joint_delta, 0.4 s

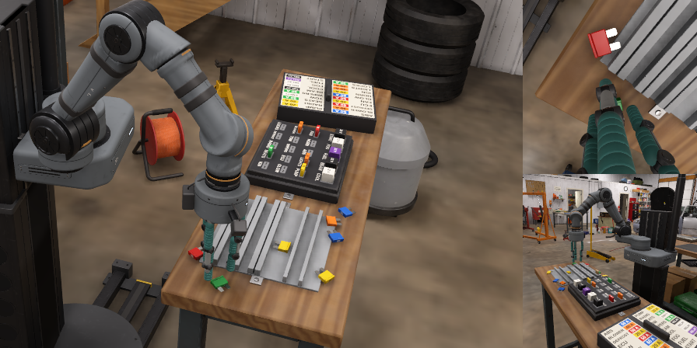R joints 78 -58 26 109 -14 53 165, 420 -272 34, 1 0 -100, 32 95 0, 45. Torso joints 732. Base. Camera 499 -1274 927, -1 83 -55, 99 8 11

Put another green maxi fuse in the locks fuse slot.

R504494528516514448517500 B500500500
